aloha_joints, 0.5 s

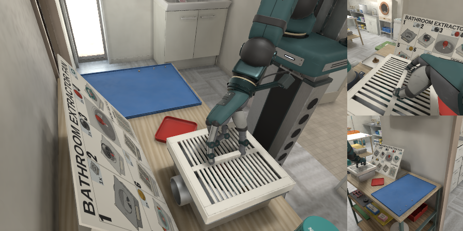R joints -29 36 115 -18 45, 561 316 121, 4 51 -86, 100 -9 0, 41, tips 17 12 125, 16 91 126, 6 45 63. Torso joints 713. Base. Camera 837 544 496, -38 -67 -64, -89 45 5
[-0.505, 0.636, 2.015, -0.320, 0.784, 0.43, 0.017, 0.012, 0.125, 0.016, 0.091, 0.126, 0.006, 0.045, 0.063, 0.713, 0.000, 0.000, 0.000]

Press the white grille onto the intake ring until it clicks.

[-0.512, 0.684, 1.989, -0.333, 0.782, 0.27, 0.016, 0.030, 0.123, 0.016, 0.074, 0.126, 0.006, 0.045, 0.063, 0.712, 0.000, 0.000, -0.001]
